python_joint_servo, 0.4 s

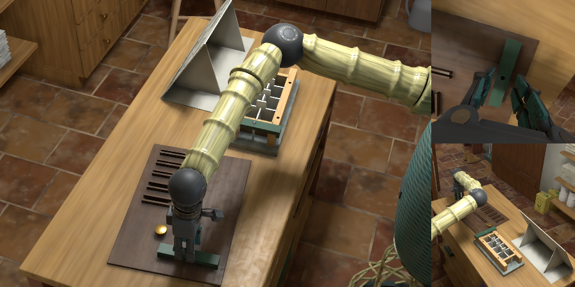R joints 104 -1 76 84 105 78 -102, 680 286 65, 1 0 -100, -7 100 0, 44. Torso joints 528. Camera 345 1178 1415, 20 -67 -72, -95 -31 2
arm.servo_j([1.811, -0.021, 1.325, 1.467, 1.833, 1.354, -1.779])
arm.gripper.move(0.044)
torso.move(0.528)

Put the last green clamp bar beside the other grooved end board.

arm.servo_j([1.801, -0.022, 1.317, 1.472, 1.824, 1.344, -1.774])
